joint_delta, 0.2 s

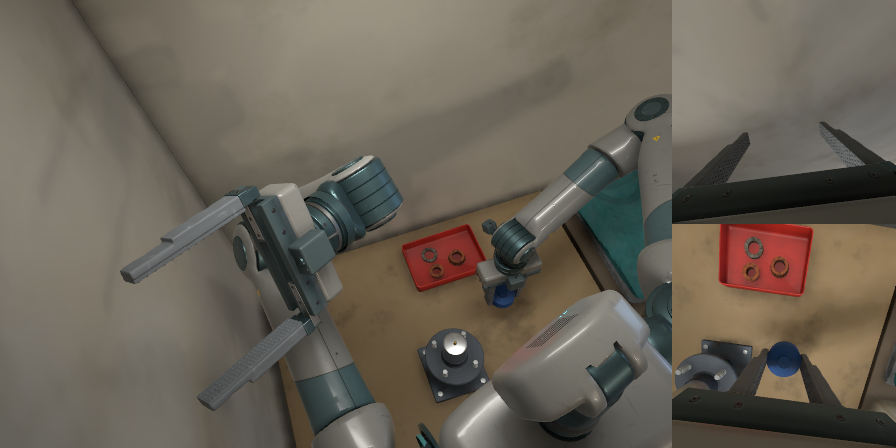R joints 82 45 -118 135 -119 71 -71, 385 -211 130, 0 0 -100, -22 -98 0, 57. L joints 91 0 -26 125 -111 -83 -166, 238 322 946, -36 88 30, -60 3 -80, 128. Torso joints 856. Camera -9 212 1379, 53 -12 -84, -45 -88 -16

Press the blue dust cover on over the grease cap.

R517423540541543546595490 L500500500501500500500500
